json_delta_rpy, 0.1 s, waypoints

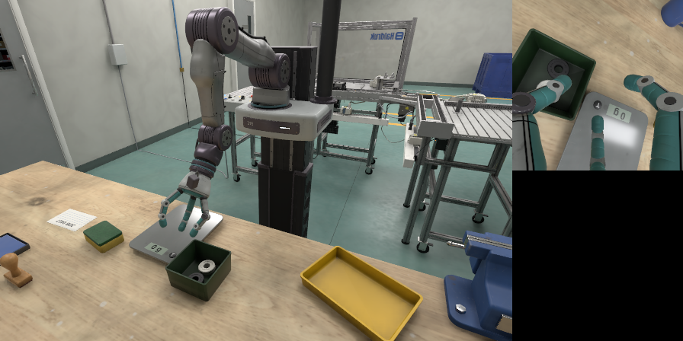R 513 -15 997, 69 -3 -73, -2 -100 1, 62, tips 0 -38 123, 33 19 123, -33 19 123. Camera 879 370 1382, -80 -41 -44, -45 89 -2

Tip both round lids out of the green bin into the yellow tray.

{"arm": {"position": {"x": 0.2, "y": 0.8, "z": -0.2}, "rotation": {"roll": 0.4, "pitch": -0.1, "yaw": 0.1}, "grip": 0.51, "thumb": {"thumb_x": 0.0, "thumb_y": 1.0, "thumb_z": 0.0}, "index": {"index_x": -1.0, "index_y": -1.0, "index_z": 0.0}, "middle": {"middle_x": 1.0, "middle_y": -1.0, "middle_z": 0.0}}}
